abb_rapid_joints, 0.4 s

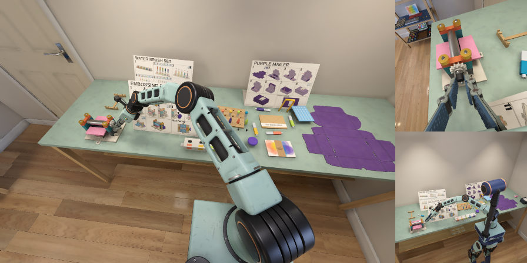R joints -28 77 37 56 2 25 -62, 493 655 99, 1 70 -72, 100 0 0, 18. Torso joints 426. Base. Head 6 53. Camera -6 143 754, 60 6 -80, 11 -99 0
MoveAbsJ [-28.4,76.8,37.4,55.7,1.9,24.9,-61.6], vmax, fine, tool0;
g_MoveTo 18.0;
Set_torso [425.9];
Set_base [0.0,0.0,0.0];
Set_head [6.1,53.1];

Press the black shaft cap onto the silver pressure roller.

MoveAbsJ [-30.3,77.9,36.8,52.5,1.8,26.2,-60.7], vmax, fine, tool0;
g_MoveTo 10.4;
